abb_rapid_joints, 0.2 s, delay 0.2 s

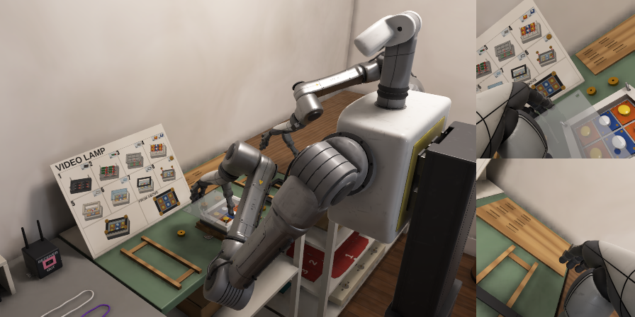R joints 61 83 -73 121 -130 55 -113, 541 -312 123, 0 0 -100, 100 0 0, 104, tips 7 -24 126, 25 127 126, 7 126 126, -11 127 122. L joints 24 17 -45 131 -1 -113 58, 505 90 110, 0 -2 -100, -100 -8 0, 104, tips 8 13 131, 25 -117 133, 6 -116 133, -11 -116 130. Torso joints 796. Base. Camera -246 914 830, 56 -70 -45, -78 -63 1
T_ROB_R: MoveAbsJ [61.2,82.7,-72.7,120.6,-129.7,55.1,-112.6], vmax, fine, tool0;
T_ROB_R: g_MoveTo 103.7;
T_ROB_R: Set_thumb [7.1,-24.1,126.1];
T_ROB_R: Set_index [25.0,126.7,126.1];
T_ROB_R: Set_middle [6.6,126.4,126.4];
T_ROB_R: Set_ring [-10.9,127.2,122.1];
T_ROB_L: MoveAbsJ [24.1,17.4,-44.7,131.3,-1.3,-113.0,57.6], vmax, fine, tool0;
T_ROB_L: g_MoveTo 103.7;
T_ROB_L: Set_thumb [8.5,13.0,131.1];
T_ROB_L: Set_index [24.6,-116.8,132.7];
T_ROB_L: Set_middle [6.5,-116.0,132.6];
T_ROB_L: Set_ring [-11.2,-115.8,130.1];
Set_torso [796.4];
Set_base [0.0,0.0,0.0];

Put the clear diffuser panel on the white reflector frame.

T_ROB_R: MoveAbsJ [61.3,82.7,-72.6,120.7,-129.6,55.2,-112.5], vmax, fine, tool0;
T_ROB_R: Set_thumb [7.2,-24.3,126.3];
T_ROB_R: Set_middle [6.6,126.2,126.9];
T_ROB_R: Set_ring [-10.9,127.1,122.6];
T_ROB_L: MoveAbsJ [24.7,13.1,-50.4,127.1,-2.7,-109.8,58.9], vmax, fine, tool0;
T_ROB_L: g_MoveTo 97.8;
T_ROB_L: Set_thumb [6.5,7.5,132.2];
T_ROB_L: Set_index [24.8,-111.4,134.0];
T_ROB_L: Set_middle [6.5,-114.6,132.8];
T_ROB_L: Set_ring [-11.1,-114.4,130.6];
Set_base [0.2,0.0,0.0];
